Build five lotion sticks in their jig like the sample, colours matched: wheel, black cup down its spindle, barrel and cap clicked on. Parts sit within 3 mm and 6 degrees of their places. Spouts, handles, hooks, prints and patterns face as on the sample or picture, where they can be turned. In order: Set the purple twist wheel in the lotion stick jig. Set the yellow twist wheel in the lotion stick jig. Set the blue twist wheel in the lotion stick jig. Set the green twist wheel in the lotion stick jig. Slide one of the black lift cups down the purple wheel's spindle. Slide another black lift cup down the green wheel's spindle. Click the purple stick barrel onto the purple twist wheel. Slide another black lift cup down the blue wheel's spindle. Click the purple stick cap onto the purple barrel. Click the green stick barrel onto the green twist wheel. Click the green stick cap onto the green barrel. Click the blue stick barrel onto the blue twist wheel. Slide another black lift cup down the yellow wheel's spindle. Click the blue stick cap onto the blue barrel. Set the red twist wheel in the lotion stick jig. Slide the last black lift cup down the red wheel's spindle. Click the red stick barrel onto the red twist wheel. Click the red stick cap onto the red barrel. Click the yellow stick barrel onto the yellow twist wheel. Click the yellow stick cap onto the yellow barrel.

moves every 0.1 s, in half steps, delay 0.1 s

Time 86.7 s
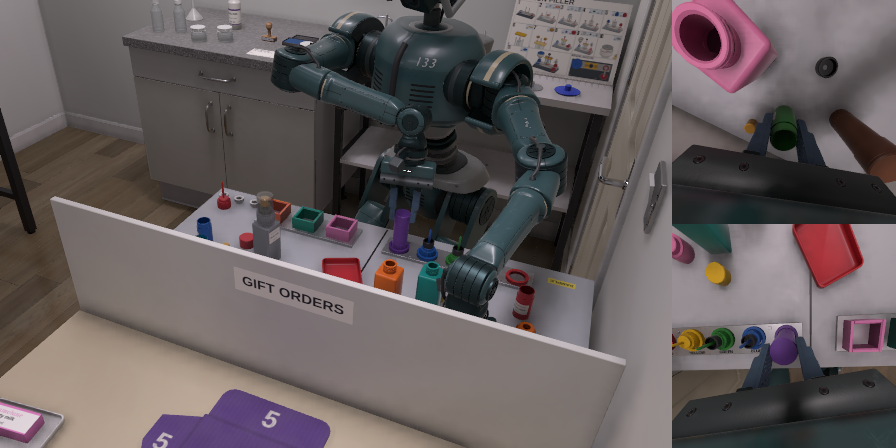C533 R542678521496598479402501521034e479613569 L557693421501600500600499497031e595626483

hold
hold
R500516500
R500510500
R500508500
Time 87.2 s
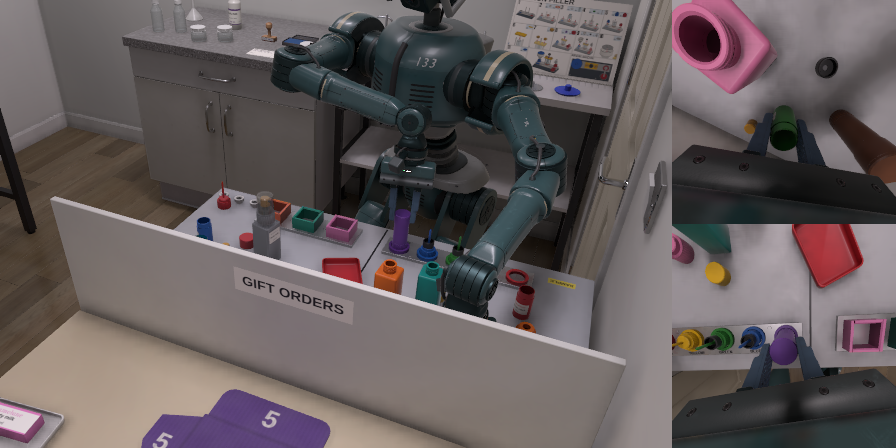C533 R542679521496598479402501521034e479613569 L557693421501600500600499497031e595626483

hold
hold
R500506500501500499514 L500488500
R500502500 L500472500
L497448503
R500494500 L491424508
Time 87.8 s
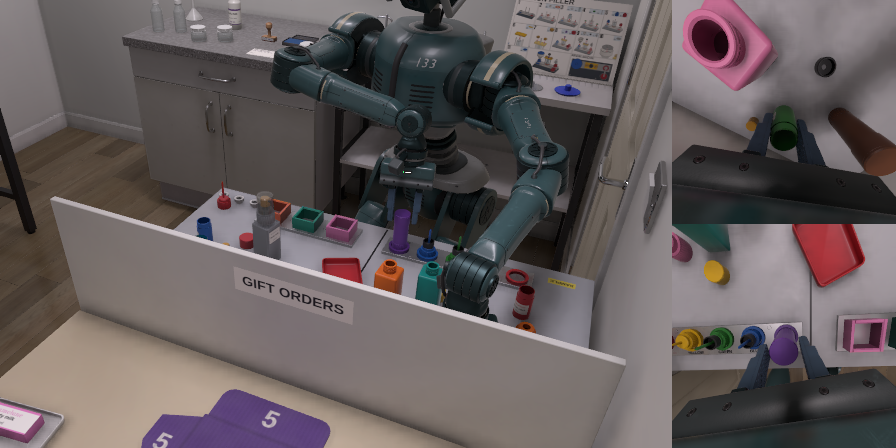C533 R542679521497598480402501521048e479613569 L557689421501600500600499497031e597623483

R500486500 L480410517
R500474500 L467406527
R500450500 L452412540500500500500e497452503
R499430501503500500500 L442422549
R500424503507500499497 L433436558
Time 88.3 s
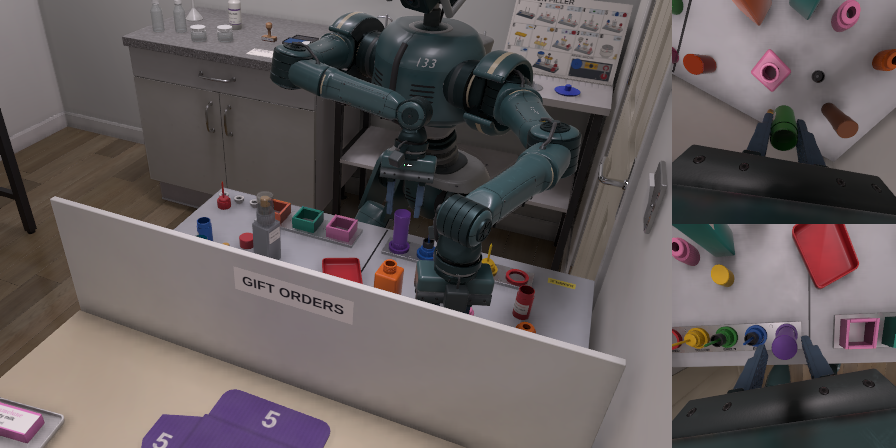C533 R542671521497598480402501521048e479608570 L548666428501600500600499497031e597611484

R501434504514500497500 L428448561
R501462504521500496500 L431456555
R501486504525498494500 L439462549
R501500504520500494500 L456472535
R503502503511500497500 L474484523
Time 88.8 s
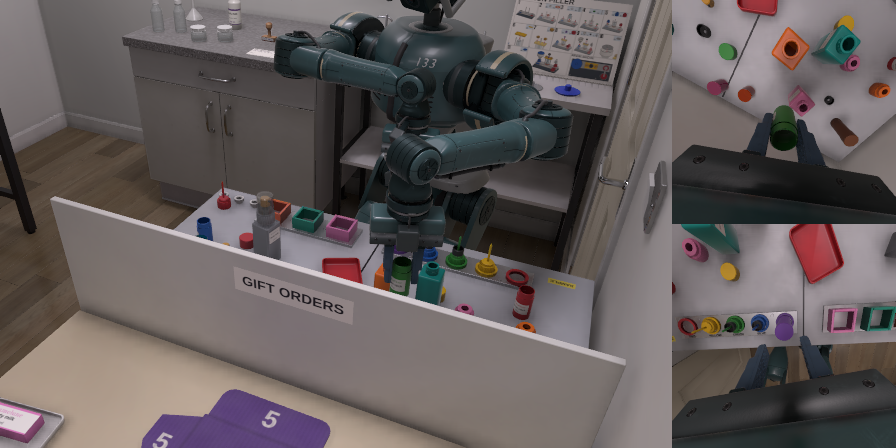C533 R541659522501600496402502521045e482606569 L531653442501600500600499497031e591606485

R501502501506500500500 L489494511
L497498503
hold
hold
hold
B500497506
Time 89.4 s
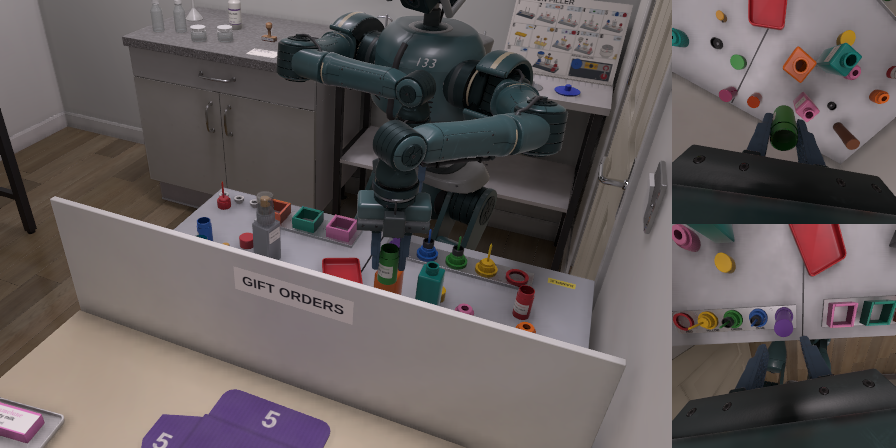C533 R542659522501600500402501521045e482607568 L529652444501600500600499497031e590605485

B501491516
B502484527
B503479537
B503474546
B504470553
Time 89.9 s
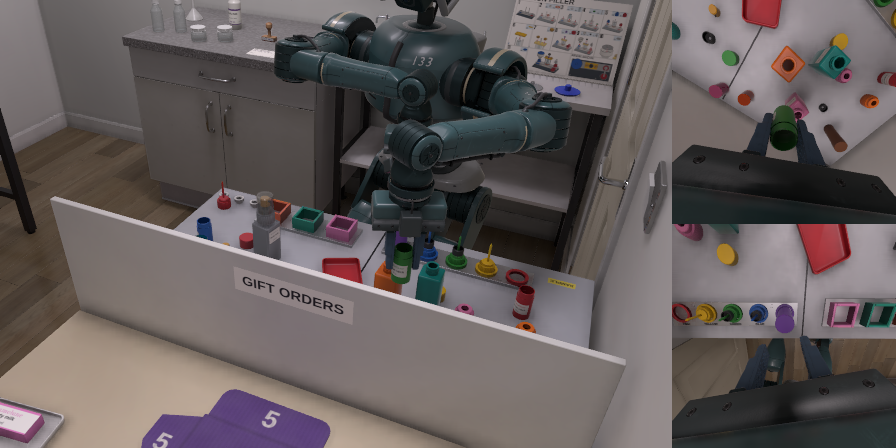C533 R544659525501600500401501513045e480607565 L538652446501600500600499506031e596605494

B504467559
B505465563
B505465563
B505466562
B505468559
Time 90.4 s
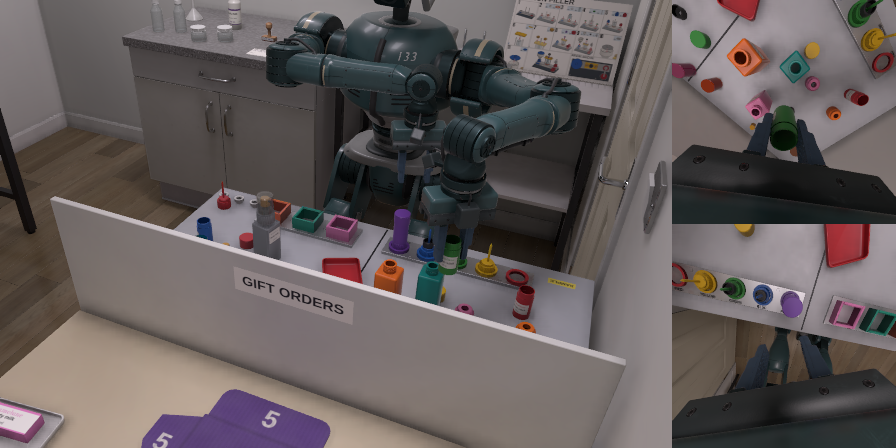C533 R547659532501600500401501490045e476607557 L559652454501600500596499528031e606606514

B505470554
B504474547
B503478538
B502484528
B501490518
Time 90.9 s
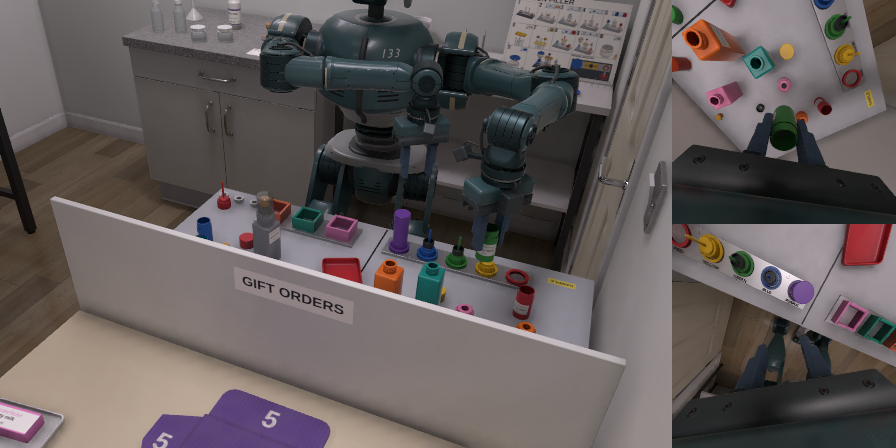C533 R549659538501600501404501473045e475607550 L575652464501600500589499545031e609606530

hold
hold
hold
hold
hold
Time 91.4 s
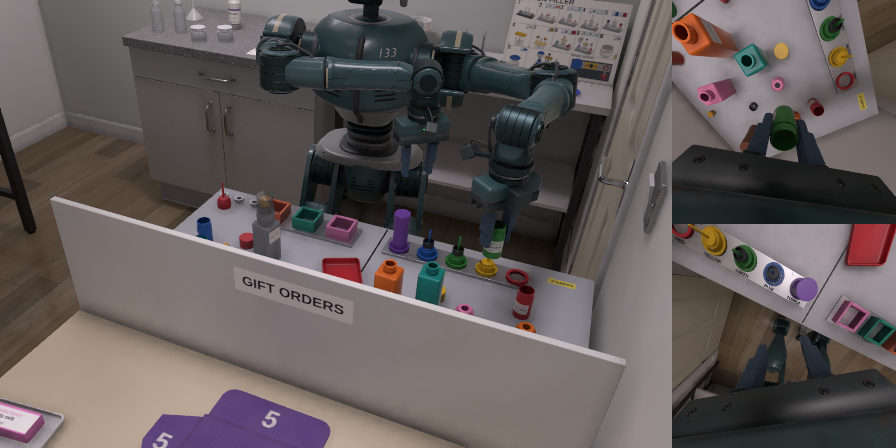C533 R549659539501600501404501471045e475607550 L576652465501600501588499547031e610606531

R487500501 L500500506500494500500
R472500503 L499500513500484500500
R448500504 L499500521500470500500
R425500504 L497500525500456500500
R404500505 L497500531500444500500
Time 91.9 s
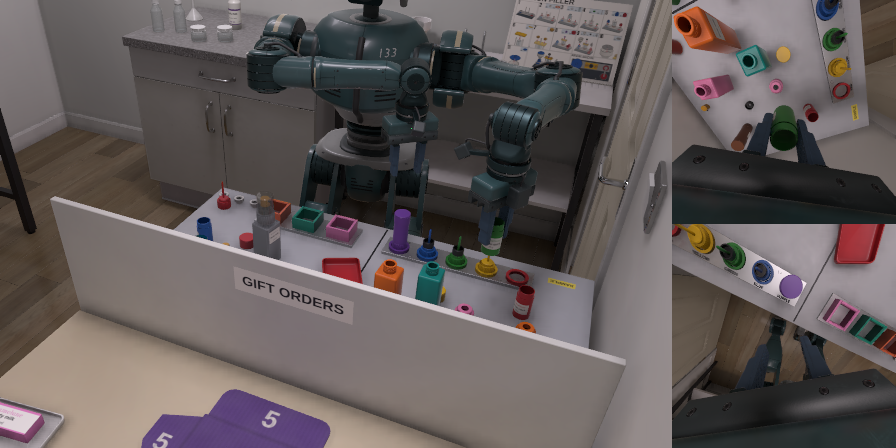C533 R539659540501600500404501470045e464607550 L576652469501600500577499564031e613605533

R394500507 L497500534500438500500
R391500507 L497500534501434501500
R393500508 L497500534501432501500
R401500508 L497500531500434500500
R414500507 L499500530500434500500
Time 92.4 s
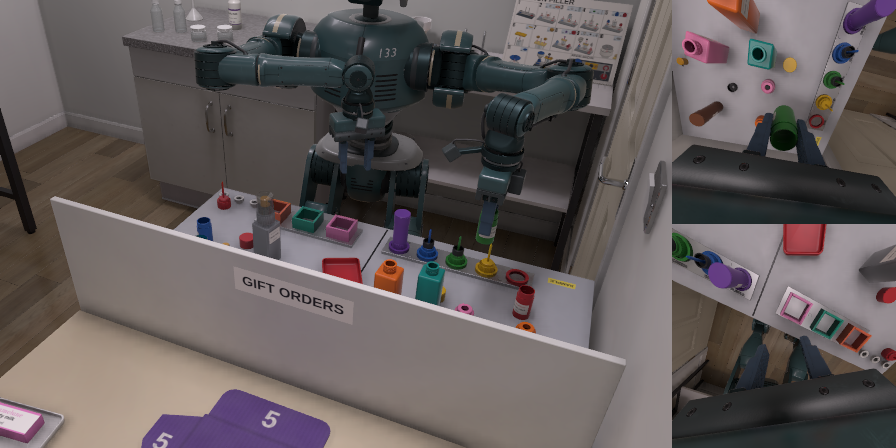C533 R510660542502600500404502471045e436608555 L575652478500600500527500596031e620605537

R438500503 L499500530500434500500e517492514
R462500501 L499500530501432501500e517492514
R482500501 L497500528501432501500e516494513
R496500501 L497500528500434500500
L497500528500434500500
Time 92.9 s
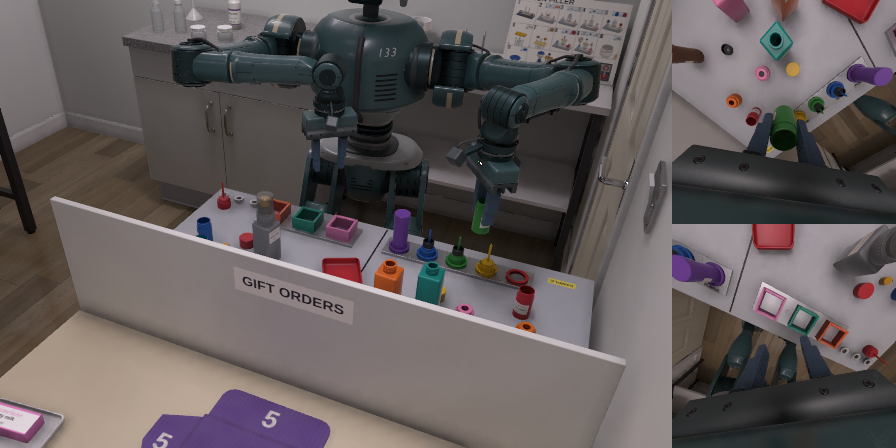C533 R501660543501600500404501470045e427608560 L574652486500600500466500594031e625604540

L499500530500432500500
L499500530500432500500
L497502528500434500500
L497504528501434501500
L499506530501434501500
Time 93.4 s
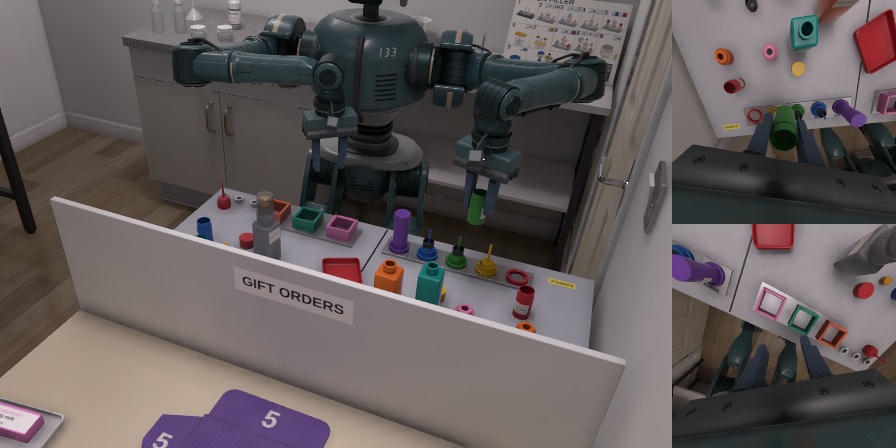C533 R501660543501600501404501471045e428608559 L574652493500600500418500557031e629604544

L499508530501432499500e510492513
L497510531501434499500
L497512531500434500500
L499518533500432500500
L497528534500432500500
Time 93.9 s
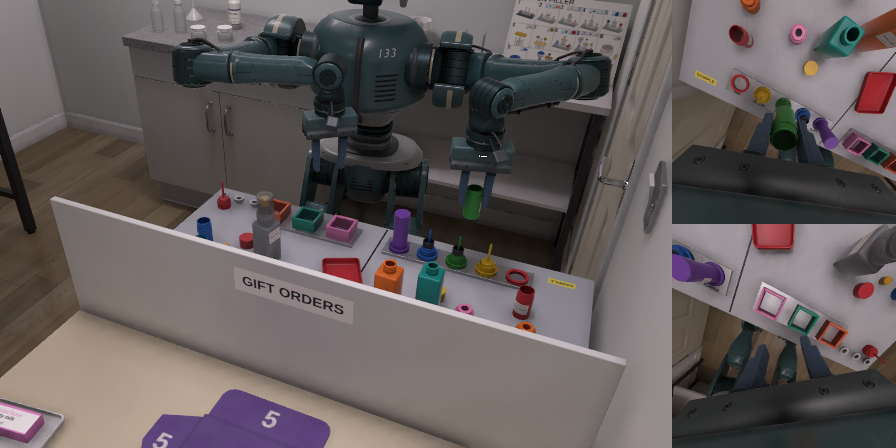C533 R501660543501600501404501471045e428608560 L573656502501600500400501498031e632604547

L497540534500436500500
L497556531501444501500
L497566525501456501500
L500562517500474500500
L500550508
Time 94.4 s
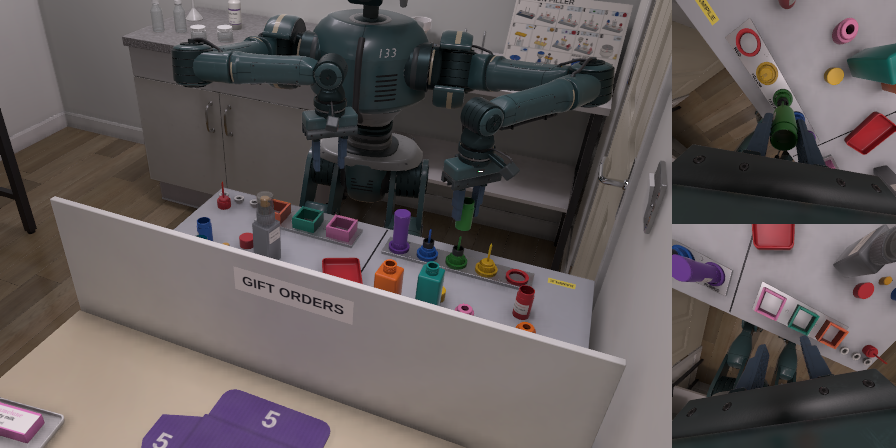C533 R501660543501600501404501471045e428608560 L573670509501600500411501455031e635609549

L500538503e497504497
L500528500
L499514499
L500508500
L500504500
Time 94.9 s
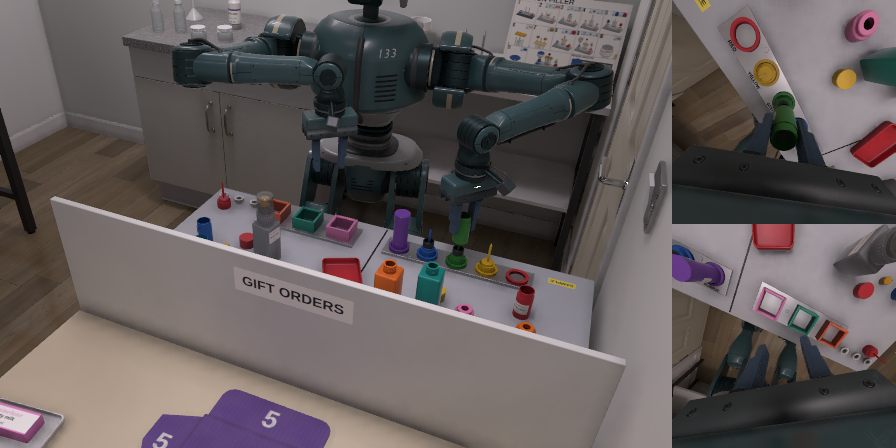C533 R501660543501600501404501471045e428609560 L572677510501600500411500455031e635610549

hold
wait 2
L500508500
L501518501500498500500
L503522500
L501520499
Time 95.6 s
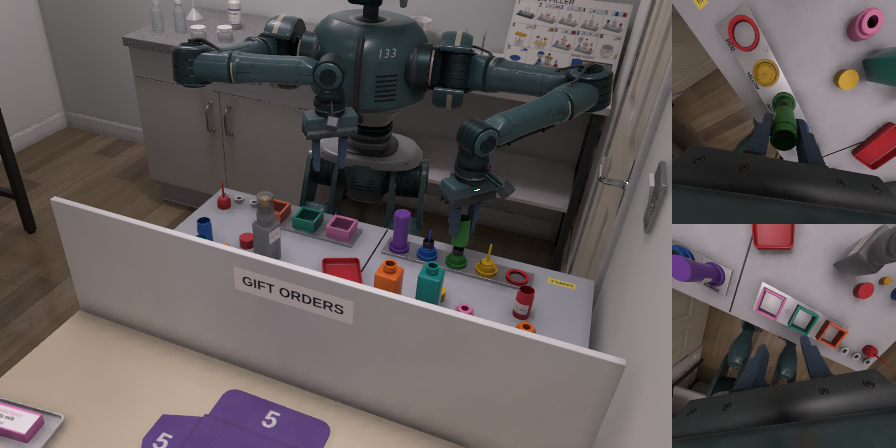C533 R501660543501600501404501471045e428609560 L573679510501600500411501454031e635611548

L500518500
L500518500
L500520500
L500520500
L500516500
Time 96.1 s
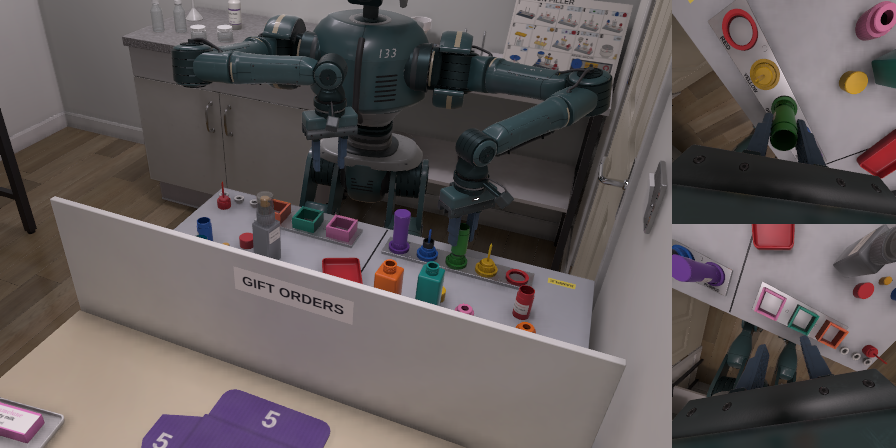C533 R501660543501600501404501471045e428609560 L573684510501600500411501454031e635613548

L500512500
hold
L500504500
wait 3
L501512501
L501518501
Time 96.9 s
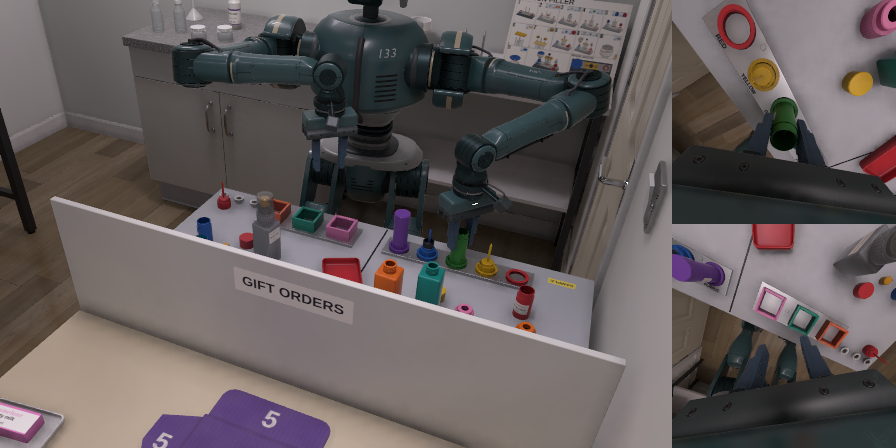C533 R501660543501600500404501471045e428609560 L573686510501600500411500454031e635614547

L503524503
L503526503
hold
hold
L501516501
L501510501
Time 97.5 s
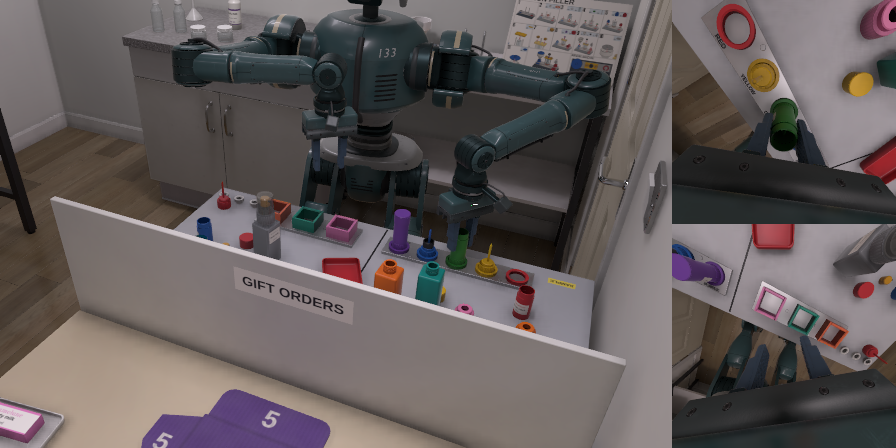C533 R501660543501600500404501471045e428609560 L573687510501600499411500454032e635614547

L501508501
hold
hold
R492500494499494499500 L500506500500500500514
R480502491497486500500 L500502500
R465504487496472499500
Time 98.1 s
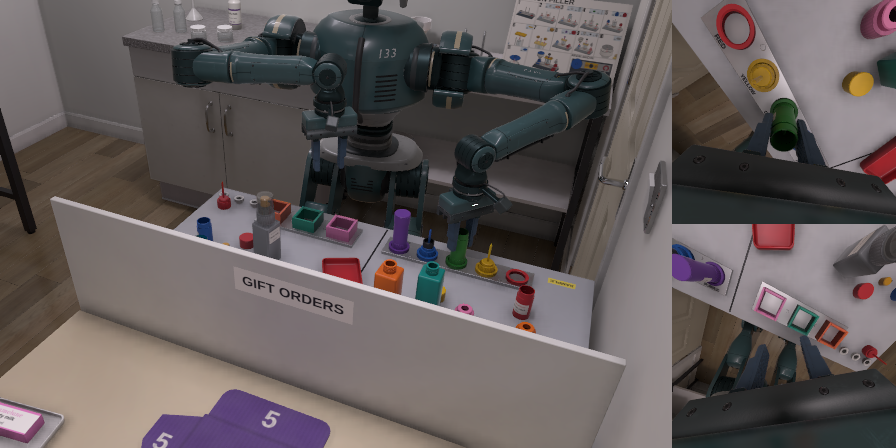C533 R500660542502600500405501468045e426609561 L573687510501600499411500454038e635614547

R453504484494458497500 L499496501
R448504482493446496500 L499486501
R443504480493438496500 L500472500
R443504480493434493500 L497448497
R446504483493434493500 L490428493500502500500e492470497
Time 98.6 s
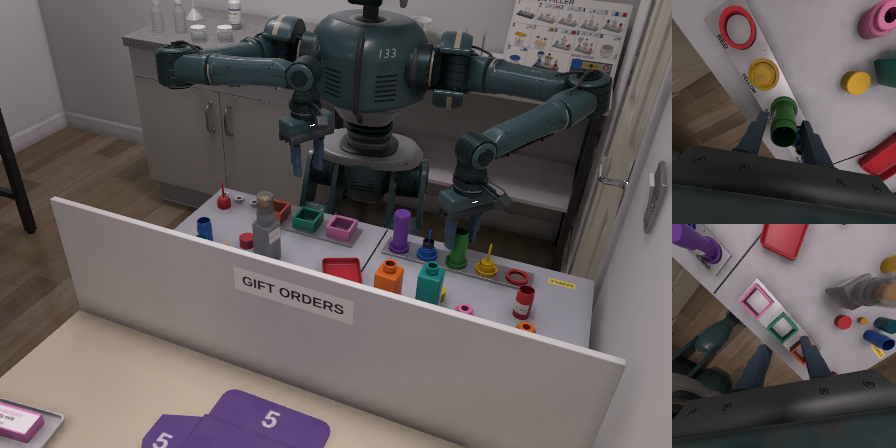C533 R486661538506600495429501429045e413614570 L573683510501600499411500454045e635613548

R449504483496434493500 L468422479499506499500
R449504483496434493500 L446428463496512496500
R449506483497434492500 L427446449492518494500
R451504484497434492500 L417462442490520496503
R452504486499434490500 L412476438487522496500
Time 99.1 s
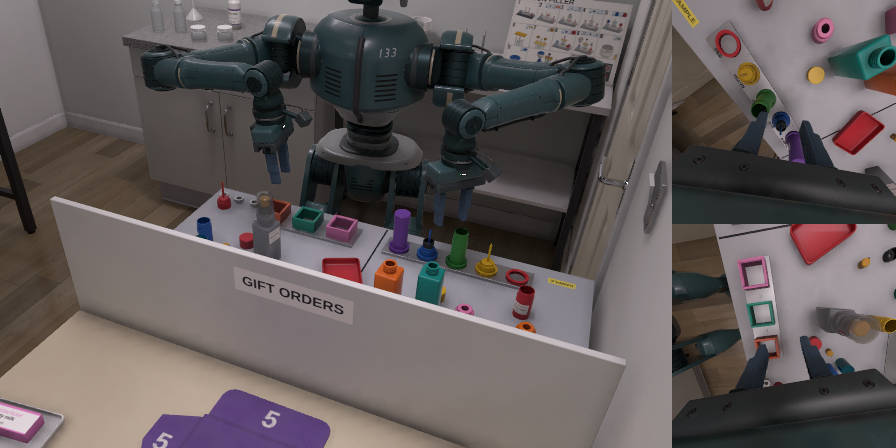C533 R472662533516599497482500402045e404620580 L560665501503600495407501463045e621603538

R451504487500434489500e484508521 L411482436486524497500
R451504487501434490500 L408486436486526497500
R449504489501434493500 L408490436484528499500
R449506489503434492500 L407494435484528499500
R448506487504434493500 L407494435484528499500
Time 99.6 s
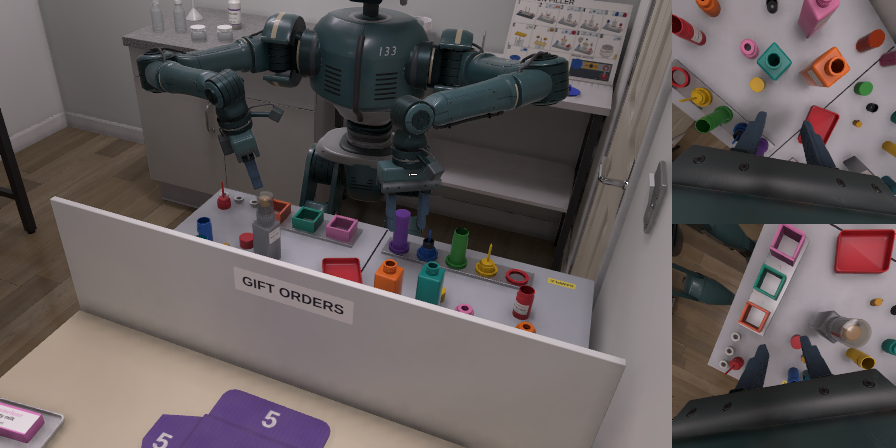C533 R459663530523597510542500409045e401622583 L536661483503598482401501486048e597601527

R445508487504434493500 L407496435483526500500
R442510487506434494500 L410500435483526500500
R439518487508434494500e513494482 L411514436484524501500
R438526486508434494500 L411530439486522503500
R439536484506442497500 L422552445487520501500
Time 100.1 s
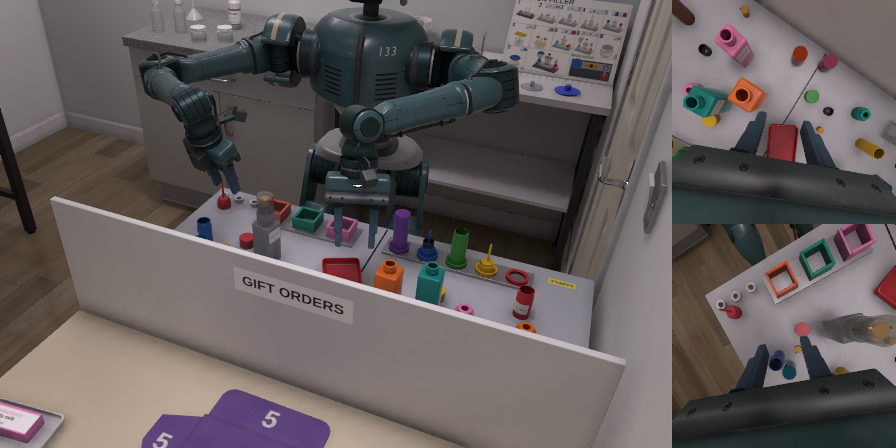C533 R443667527518594529586499449045e404623579 L511662466498595469400501510048e572606524

R446544486504452499500e511486483 L434570453490516501500
R463548491503468500500e509486489 L455582466493510501500
R480544494501484501500 L473582479494506503500
R492538497 L487572487
R496526499500498500500 L494558492
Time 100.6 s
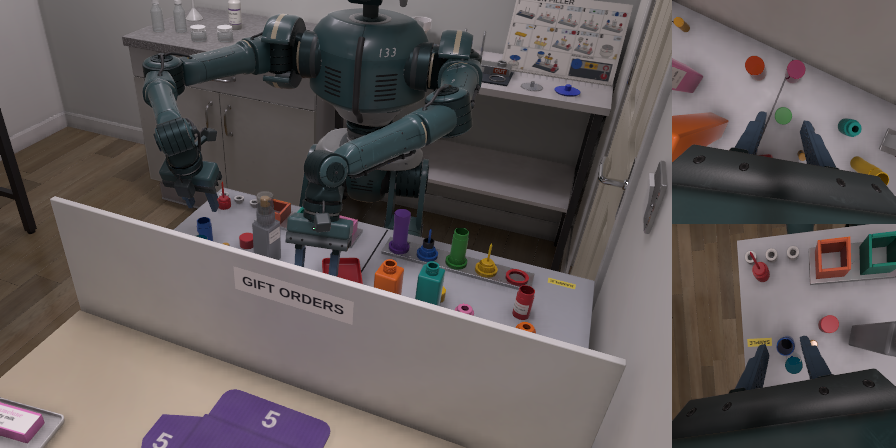C533 R433678524508593537598500478045e407623576 L497680457493593463402501520048e558620525

R500516500 L497542497
R500510500 L500528500
L501518499
L501510499
hold
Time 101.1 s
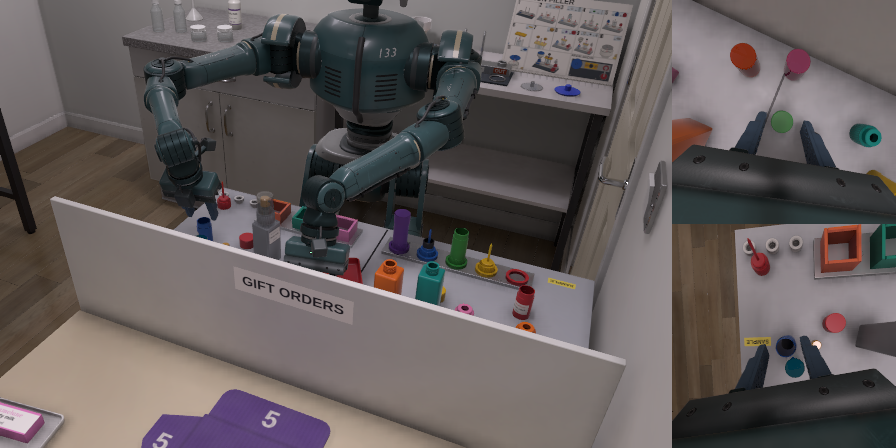C533 R433681524508593537598500479045e407624576 L497689457493593463402501520048e556624525

hold
hold
L500512500
L500524500
L500534500
L500534500
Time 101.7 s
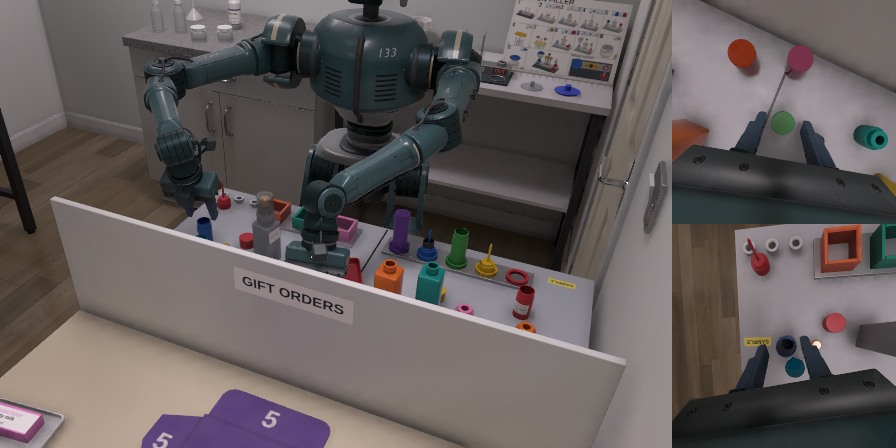C533 R432681524508593536598500479045e407624576 L497693457493593463402501521048e555627526

L500528500
L500520500
L500508500
hold
hold
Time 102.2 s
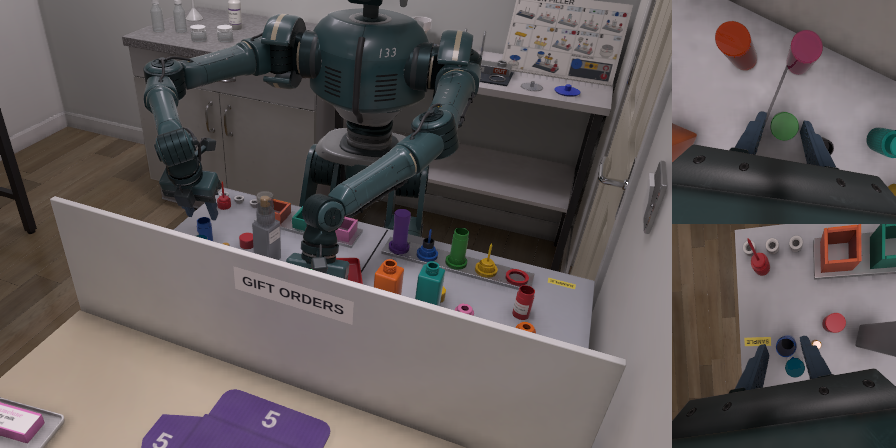C533 R432681524508593536598500479045e407624576 L497698457493593463402501521048e554629526

L501500499500500500475
hold
L500500500
hold
hold
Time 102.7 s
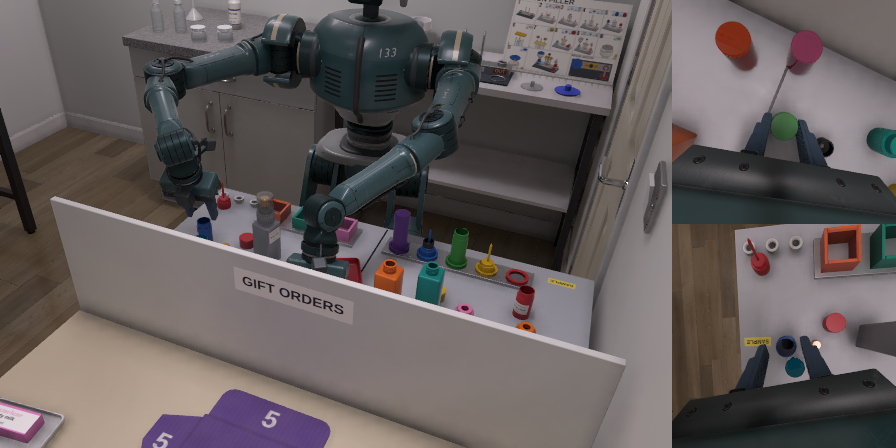C533 R432681524508593536598500479045e407624576 L497698457493593463402501521034e554629526

hold
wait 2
L500488500
L501474501
L504448501
L508428506
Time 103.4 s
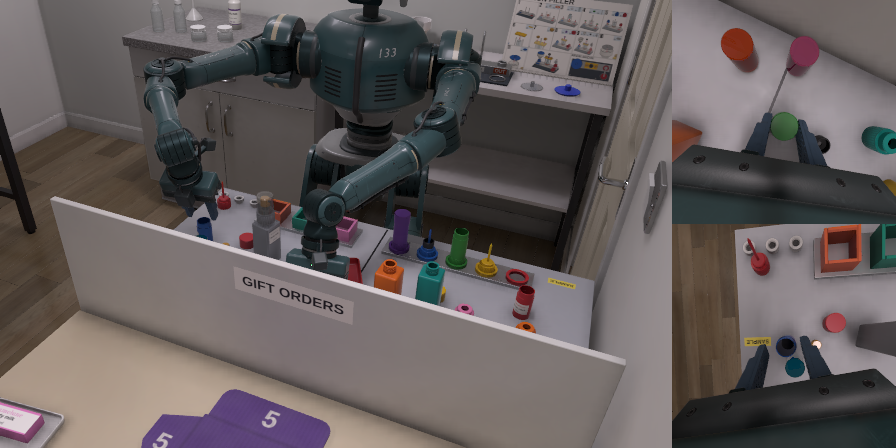C533 R432681524508593536598500479045e407624576 L497692457493593463402501521034e557626525

L520412514e542436489
L531406523
L548412531
L561424541
L572440550
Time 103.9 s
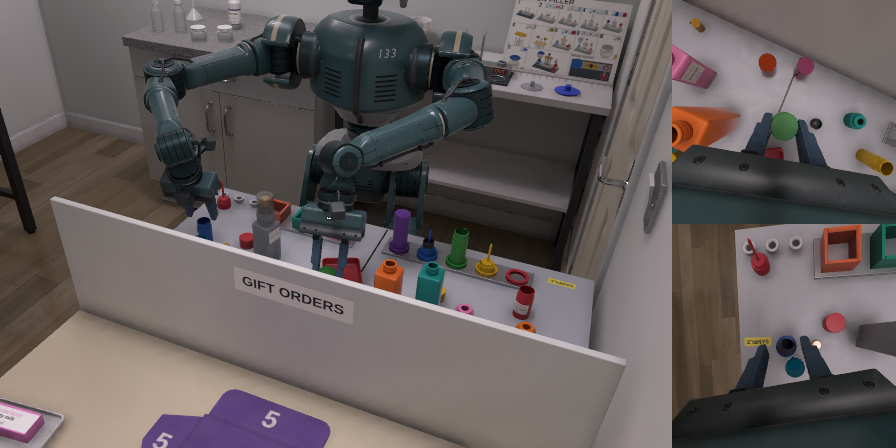C533 R432681524508593536598500479045e407624576 L507670464493592463402500520034e574609523

L579452554
L585466557
L588476560
L589484561
L589486561501500499500
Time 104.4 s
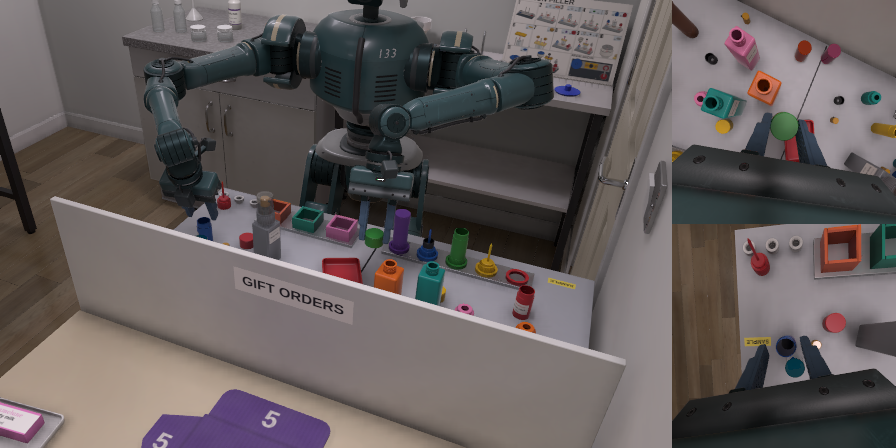C533 R432681524508593536598500479045e407624576 L529660479492592463402500520034e602601529

L589490561e595490544
L590492560
L590494560
L590498562
L590504562
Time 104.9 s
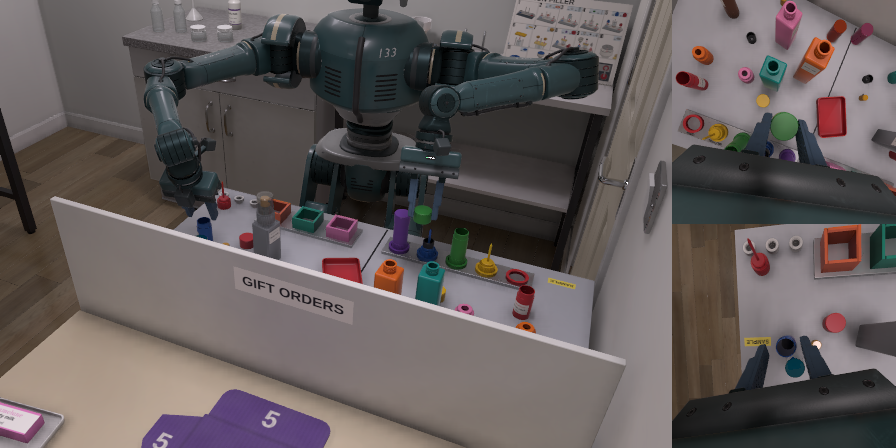C533 R432681524508593536598500479045e407624576 L551658494492593463402500521034e622601539

L586512558
L576526551
L564538541
L542544528
L523544514
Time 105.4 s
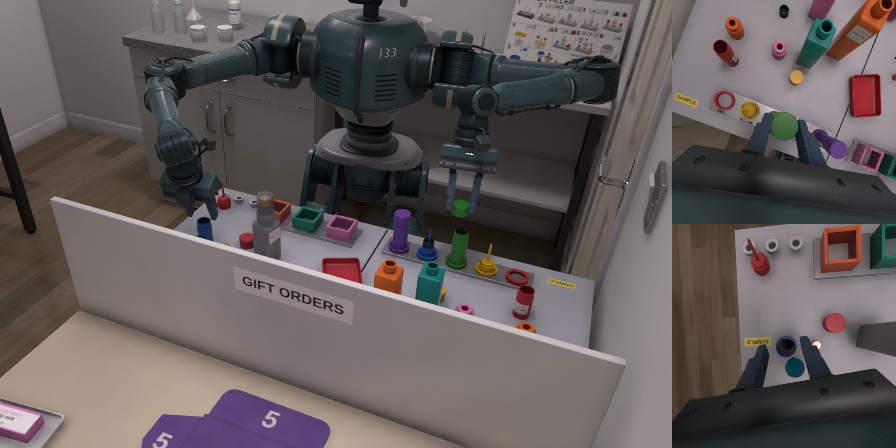C533 R433681524508593536598500479045e407624576 L571665508492593463402500521034e643612559

R500500500 L508536506
L503528503
L500516500
L501508499
L500504500
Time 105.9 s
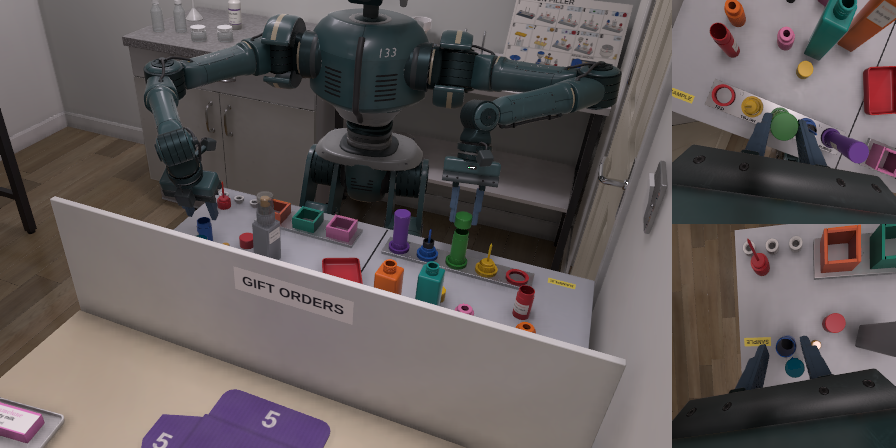C533 R433681524508593536598500479045e407624576 L572671509492593463402500521034e644614560

L500502500
hold
hold
R501510501 L500506500
R501520501 L499514499
R501530501 L499516499e496494496
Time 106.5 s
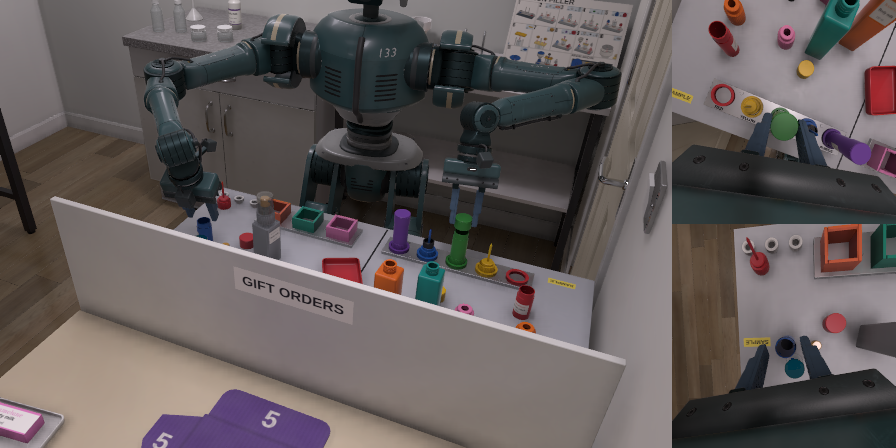C533 R433683525508593536598500479045e407624576 L572673509493593464402500521034e644614560

R500536500 L500516500
R500538500 L500516500
R500534500 L500518500
R501526499 L500516500
R500516500 L500514500
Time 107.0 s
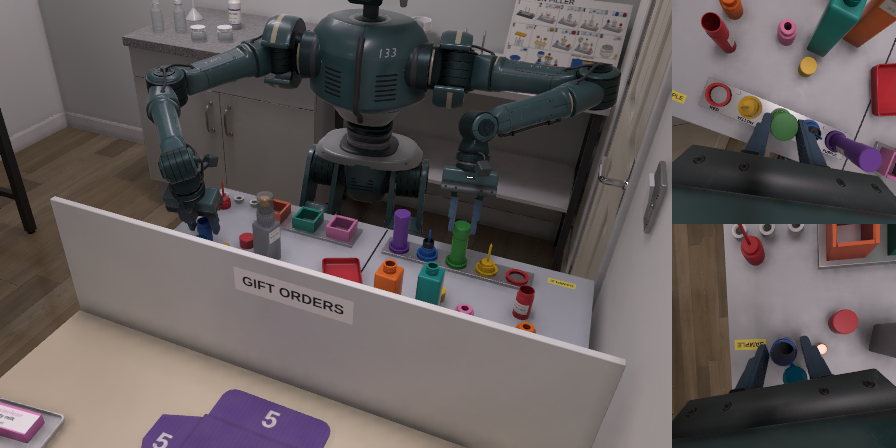C533 R433692525508593537598500479045e408629575 L572678509492593464402500521034e644614559

hold
R500502500
R501500499500500500476
hold
R500500500
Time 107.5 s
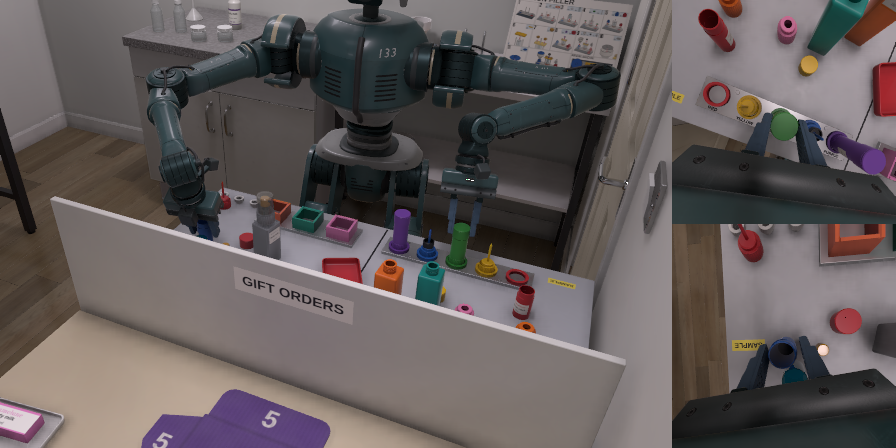C533 R433693525508593536598500479033e408629575 L572678509492593463402500521034e643614559

L500504500
hold
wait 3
L501512501
L501518501
L503524503
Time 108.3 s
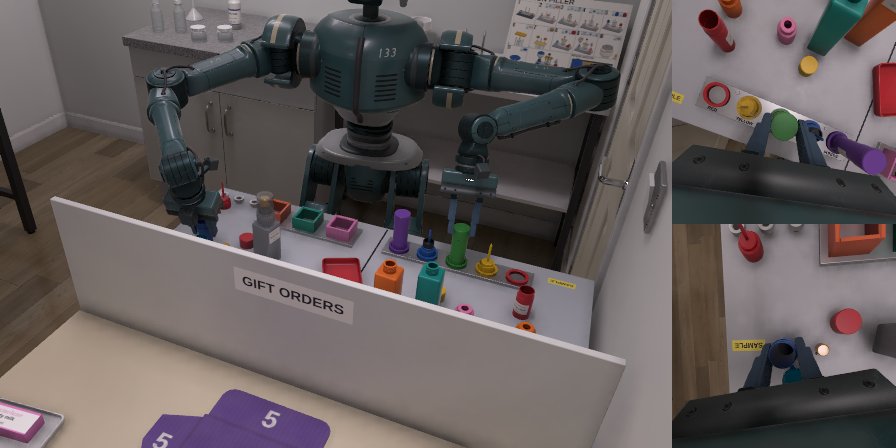C533 R433693525508593536598500479031e408629575 L572678509492592463402500521034e644614559

L503528503
L503528503
hold
L501518501
L501512501
L503510500
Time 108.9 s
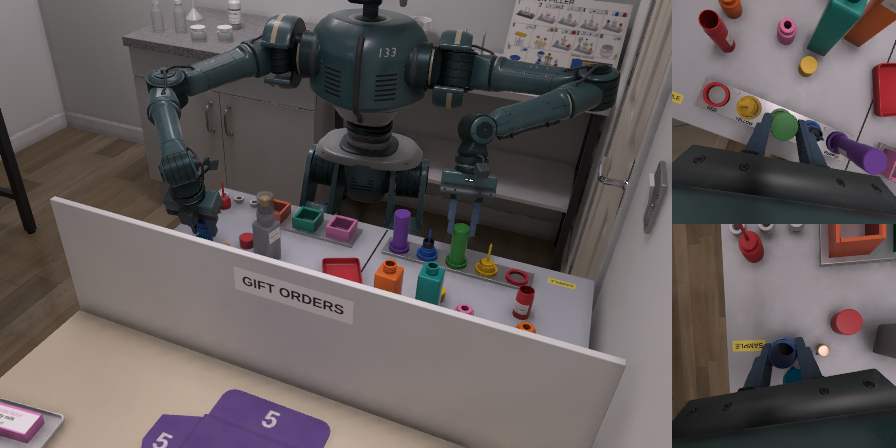C533 R433693525508593537598500479031e408629575 L572678509492592462402500521034e644615559

hold
hold
R501488499 L500506500503500500514
R503472500 L500504500
R508446503500502500500 L500500500
